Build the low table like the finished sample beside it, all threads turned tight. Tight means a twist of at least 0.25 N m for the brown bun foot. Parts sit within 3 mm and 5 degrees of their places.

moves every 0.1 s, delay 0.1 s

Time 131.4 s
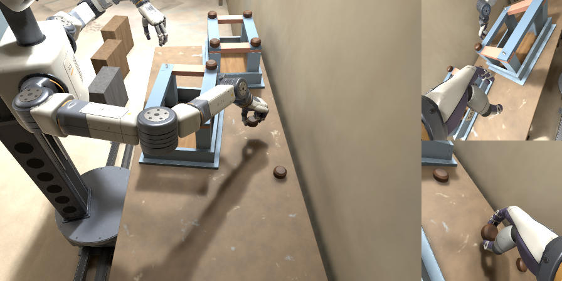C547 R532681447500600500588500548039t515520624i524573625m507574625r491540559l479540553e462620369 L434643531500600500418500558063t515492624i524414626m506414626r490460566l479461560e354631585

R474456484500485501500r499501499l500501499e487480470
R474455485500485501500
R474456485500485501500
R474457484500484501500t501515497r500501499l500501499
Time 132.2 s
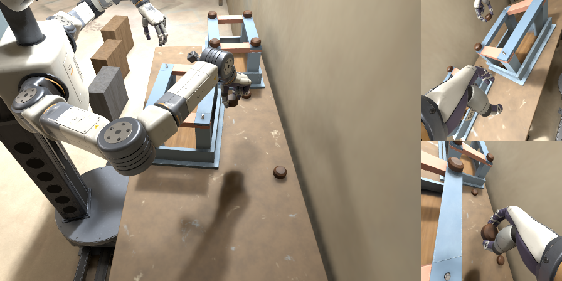C547 R509645433500600500558500581039t515520624i524573625m507574625r490541556l478542551e450608346 L434643531500600500418500558063t515492624i524414626m506414626r490460566l479461560e354631585

R461492476500486501500
R464500478500488501500
R469505481500489501500
R479507487500492501500
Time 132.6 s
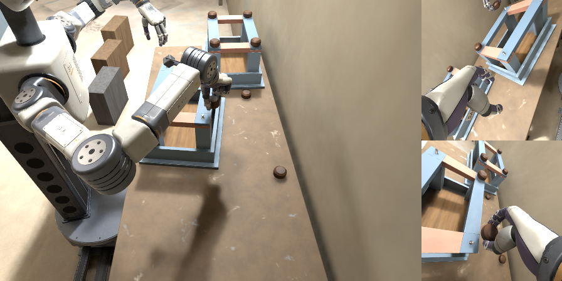C547 R494641423501600500541500591039t515520624i524573625m507574625r490543556l478542551e441610334 L434643531500600500419500558063t515492624i524414626m506414626r490460566l479461560e354631585

R488507493500496501500
R495505498
R499503499
hold
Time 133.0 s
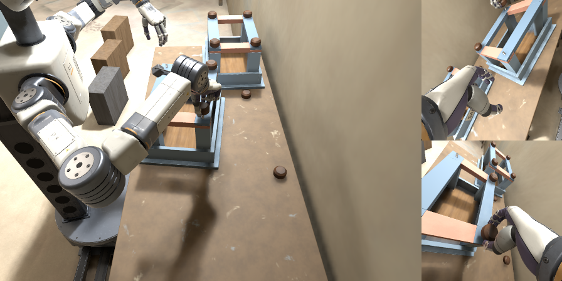C547 R487643420500600500534500594039t515520624i524573625m507574625r490543556l478542551e437612330 L434643531500600500418500558063t515492624i524414626m506414626r490460566l479461560e354631585

hold
hold
R500501501
R500502500
R500503500499500499500
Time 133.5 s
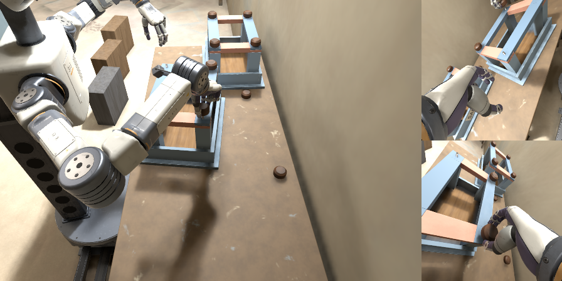C547 R487644419500600500534500594039t515520624i524573625m507574625r490543556l478542551e437612330 L434643531500600500418500558063t515492624i524414626m506414626r490460566l479461560e354631585

R500503500
R500503500
R500504500
R500503500
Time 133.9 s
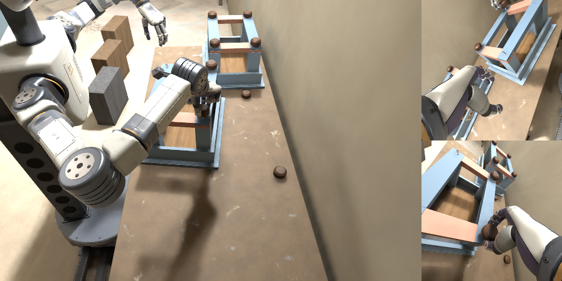C547 R487645419501600499534501594039t515520624i524573625m507574625r490543556l478542551e437613330 L434643531500600500418500558063t515492624i524414626m506414626r490460566l479461560e354631585

R500502500
R500502501500504500500
R501502501500509500500
R500501500500512500500
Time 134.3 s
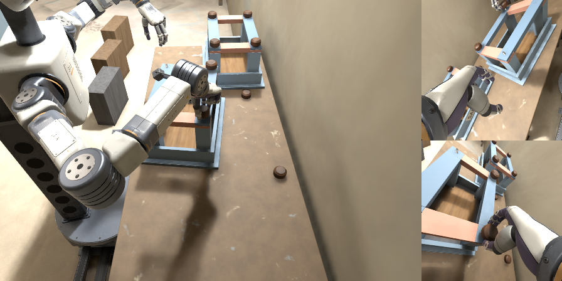C547 R488647420501600499536501593039t515520624i524573625m507574625r490543556l478542551e437613329 L434643531500600500418500558063t515492624i524414626m506414626r490460566l479461560e354631585

R498501500500512500500e496496497
R499501499500511500500
R501501498500511500500
R501501499500508500500
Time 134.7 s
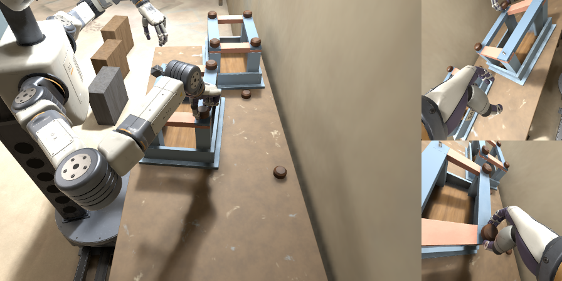C547 R487647419500600499552501586039t515520624i524573625m507573625r490543556l478542551e435612328 L434643531500600500418500558063t515492624i524414626m506414626r490460566l479461560e354631585

R500501501500504499500
hold
hold
hold
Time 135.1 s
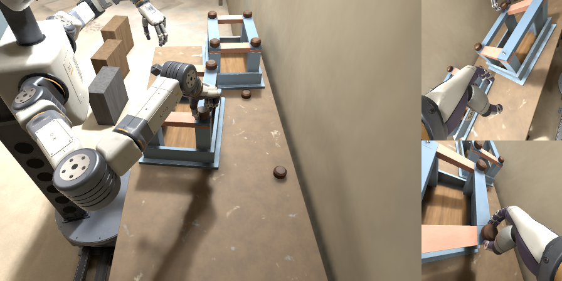C547 R487647419501600499558500581039t515520624i524573625m507573625r490543556l478542551e435612328 L434643531500600500418500558063t515492624i524414626m506414626r490460566l479461560e354631585

R500501500
R500502500i500493499m499492498
R500503500
R500503500
R500503500
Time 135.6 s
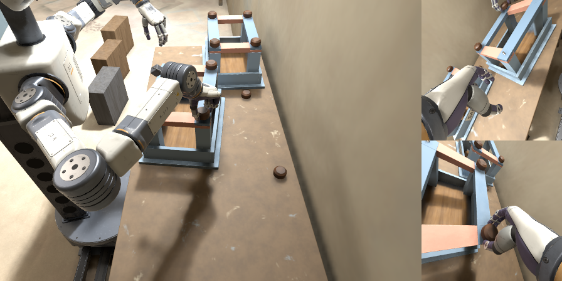C547 R487648419501600499558500581039t515520624i524573625m506573625r490543556l478542551e435612328 L434643531500600500418500558063t515492624i524414626m506414626r490460566l479461560e354631585

R500502501499504500500
R500502501499520500500
R500502500499537500500
R500502500500546500500e510487512
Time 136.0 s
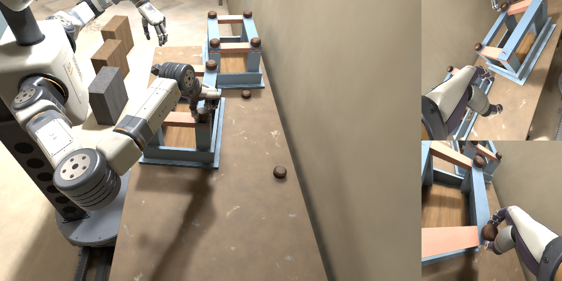C547 R487649420501600498567501574038t514519624i524572625m506573625r490543556l478542551e435612328 L434643531500600500418500558063t515492624i524414626m506414626r490460566l479461560e354631585

R501503500500549500500
R501502500500551500500
R501502500500551501500e526484535
R501502500499550501500t503515497i499494499
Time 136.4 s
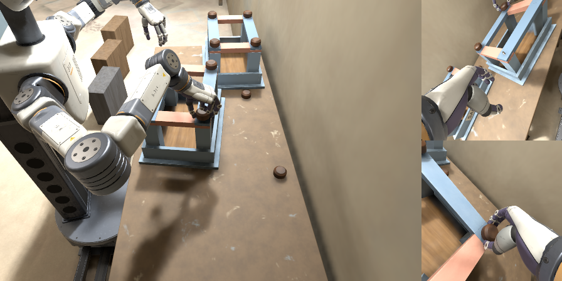C547 R487649420500600499599501514038t514520624i524572625m506573625r490543556l478542551e442606336 L434643531500600500418500558063t515492624i524414626m506414626r490460566l479461560e354631585

R501502500499548500500
R500502500499533500500
hold
R500502500
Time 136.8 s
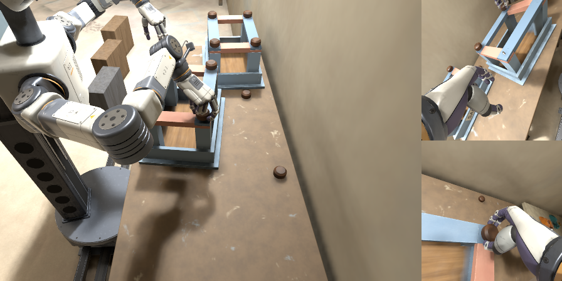C547 R488649420499600499588501453038t514519624i524572625m506573625r490543556l478542551e451602350 L434644531500600500419500558063t515492624i524414626m506414626r490460566l479461560e354631585

hold
Rt502512498i499495499m500494498
Rt501505500i500498500m500498500 L500496504500499500500
Rt500499500i500501500m500501500 L498491508500497500500
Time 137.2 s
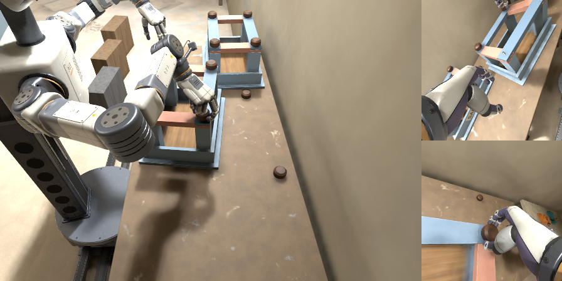C547 R488649419498600499587501451038t515519624i524573625m506573625r490543556l478542551e451602350 L434643531500600500418500558063t515492624i524414626m506414626r490460566l479461560e354631585

Rt500497500i500503500m500503500 L496483514500494500500
R500501500t500495500i500505500m500505500 L495476520500492500500
R501495500t500492500i500509500m500508500r500499502l500499501 L494472528500490500500
R503489499t500494500i500507500r500498506l501498505 L492471533500489500500
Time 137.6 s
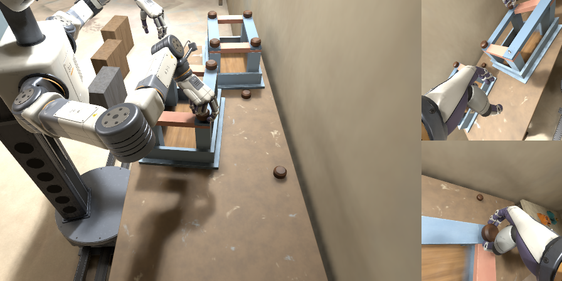C547 R488649420498600499587501451044t515516624i524575625m506576625r490543556l478542551e451602350 L433637537500600500414500551063t515492624i524414626m506414626r490460566l479461560e351628586

R509482498500498500500t500497500r500499505l500498504 L491476534500489500500
R517479495500496500500m501501500r500499503l501498504e495491496 L492485531500491500500
R528480491500494500500r500498503l500499504e495493495 L494492524500493500500
R538484488500493499500r500498504e496498494 L496497517500495500500
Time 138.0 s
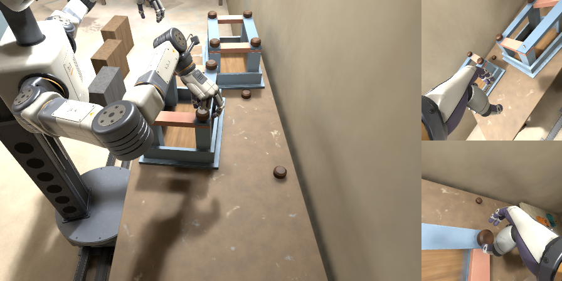C547 R492642418498600499588501453056t515511624i524582625m506582625r490541561l478539555e450599350 L429627551500600500407500537063t515492624i524414626m506414626r490460566l479461560e344624586

R545493486501492499500e498504495 L498500509
R547504485501491499500l501500502e500508496
R545516485500491499500r500501501e502513497
R542525486500491499500r500501501e502514497
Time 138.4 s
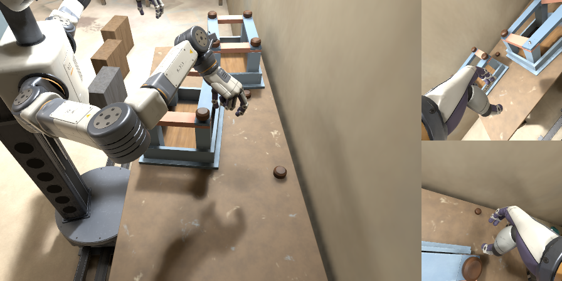C547 R510639413498600499593501464056t515511624i524582625m507582625r490539565l478539559e449600348 L428626555500600500406501533063t515492624i524414626m506414626r490460566l479461560e340622585

R538533488500491499500r500501501
R536538489500491499500
R535542490500491499500
R535543490501491499500
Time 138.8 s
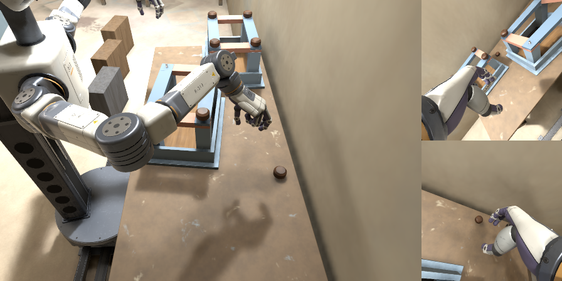C547 R526652407499600499597501477056t515511624i524582625m507582625r490540566l479539560e451607348 L428626555500600500406500533063t515492624i524414626m506414626r490460566l479461560e340622585

R534543490501491499500
R534543489500490499500e507519509
R533542490500491499500e509519513
R531541491501492499500e509520516 Le502501500
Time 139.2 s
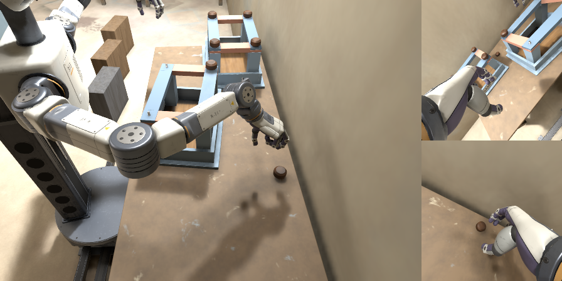C547 R541669403499600499600501491056t515511624i524582625m507582625r490540566l479539560e454616351 L428626555500600500406500533063t515492624i524414626m506414626r490460566l479461560e340622585

R527539492501493499500
R521533494500494499500
R514523496500496499500
R507515497500498499500
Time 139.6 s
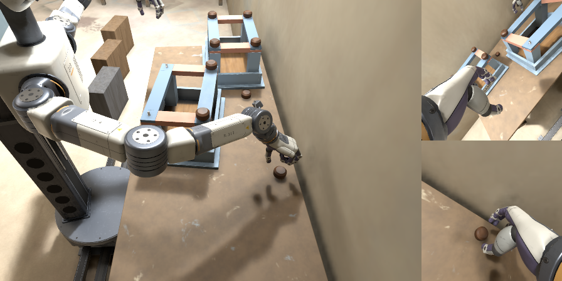C547 R553685399500600500600500501056t515511624i524582625m507582625r490540566l479539560e457624357 L428626555500600500406500533063t515492624i524414626m506414626r490460566l479461560e340622585

R503508499
L500500500
hold
hold
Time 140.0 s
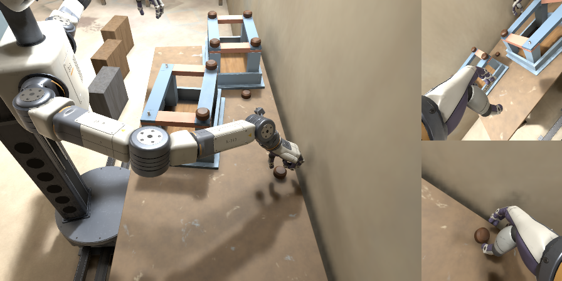C547 R555689399500600500600500503056t515511624i524582625m507582625r490540566l479539560e458627359 L428626555500600500406500533063t515492624i524414626m506414626r490460566l479461560e340622585

R499502500
R499506500
R500511500500500501500
R500515501
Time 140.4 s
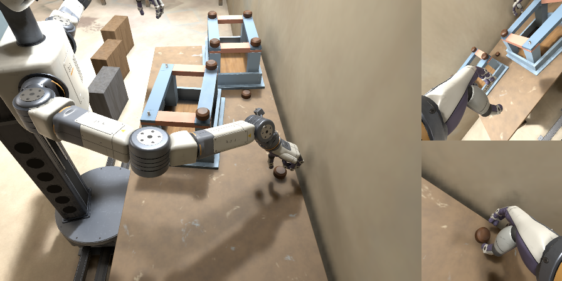C547 R555690399500600500600500503056t515511624i524582625m507582625r490540566l479539560e458627359 L428626555500600500406500533063t515492624i524414626m506414626r490460566l479461560e340622585

R500516501
R500516501
R500512500
R500508500
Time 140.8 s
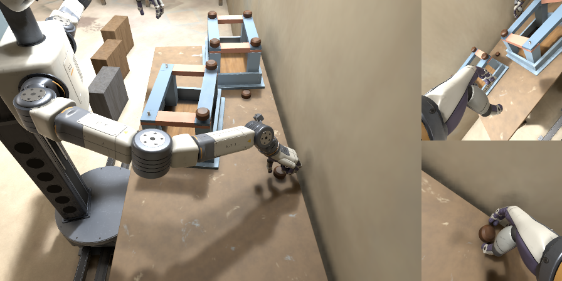C547 R555697399500600500600500503056t515511624i524582625m507582625r490540566l479539560e458630361 L428626555500600500406500533063t515492624i524414626m506414626r490460566l479461560e340622585

hold
hold
hold
Rt500512500i499488500m500488500
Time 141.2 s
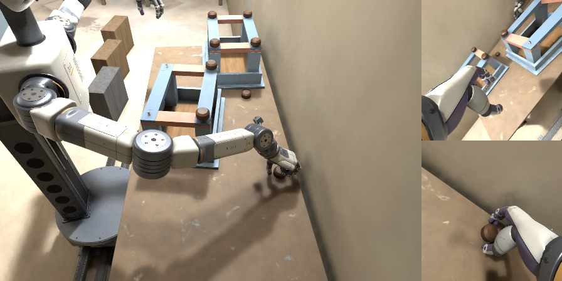C547 R555699399500600500600500503056t515511624i524582625m507582625r490540566l479539560e458632361 L428626555500600500406500533063t515492624i524414626m506414626r490460566l479461560e340622585

hold
Rt500512500i500488500m500488500
Rt500502500i500501500m500500499
Rt501508499i500499500m500499499r500500498l500500498
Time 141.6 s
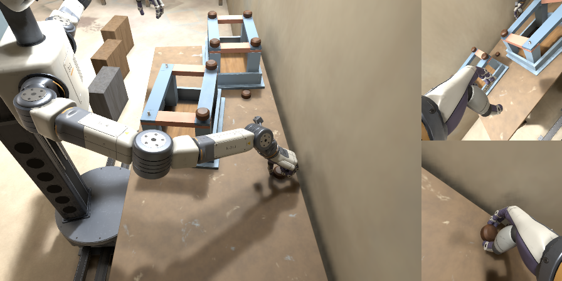C547 R555699399500600500600500503040t515518625i524573626m507573626r490540566l479539560e458632361 L428626555500600500406500533063t515492624i524414626m506414626r490460566l479461560e340622585

Rt502514497i499497499m499497498r500500497l500500497
R499498500t501513497i499494498m499495498l501500497
R499494501t501514497i499490498m500491498r500500497l501500497
R497485503500498500500m500491498r500500497e500489496
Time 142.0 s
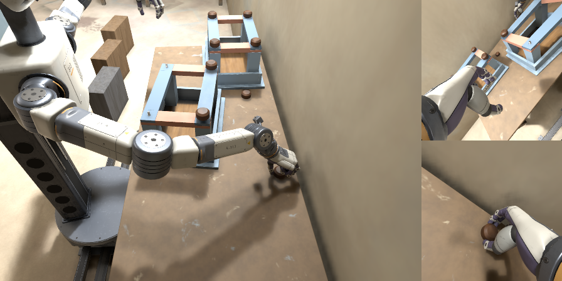C547 R555699399500600500600500503039t515520624i524575625m506574625r490540563l479539557e458631361 L428626555500600500406500533063t515492624i524414626m506414626r490460566l479461560e340622585

R492477507500496500500i499491499l500500497
R486469513500494500500r500500497
R480464518500491500500
R477459522500489500500r500501497l500501498
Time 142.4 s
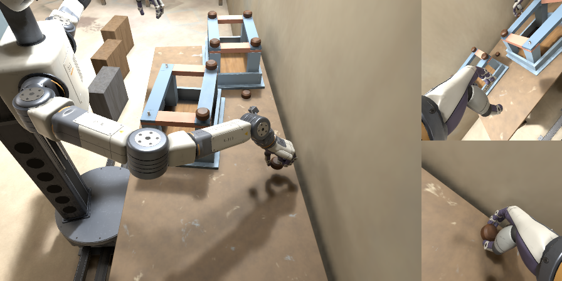C547 R550688403500600500599500510039t515520624i524573625m506573625r491540560l479539554e457626357 L428626555500600500406500533063t515492624i524414626m506414626r490460566l479461560e340622585

R474458524500488501500
R473458526500488501500e493481489
R472458526500487501500m500493499r499501499l500501499e495481492
R472458526500487500500e495481494 Le501500500
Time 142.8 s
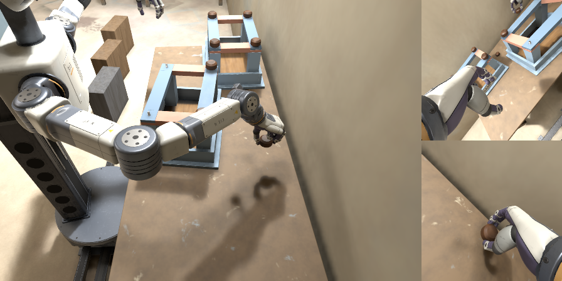C547 R539670413500600499596500527039t515519624i524573625m506573625r491541557l479540552e454619351 L428626555500600500406500533063t515492624i524414626m506414626r490460566l479461560e340622585

R473459525501488500500e496483496
R473460525500488501500t500515497m500493498r500501499l500501499e497484499
R473459526500487501500
R471465527500487501500
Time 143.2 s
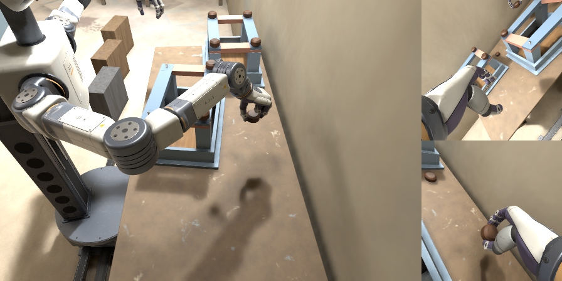C547 R527652424500600499589500545039t515520624i524573625m506573626r490542557l478541551e453611349 L428626555500600500406500533063t515492624i524414626m506414626r490460566l479461560e340622585

R469470529501488500500
R466479532500488500500
R463488534500487501500e502491507
R461494536500487501500
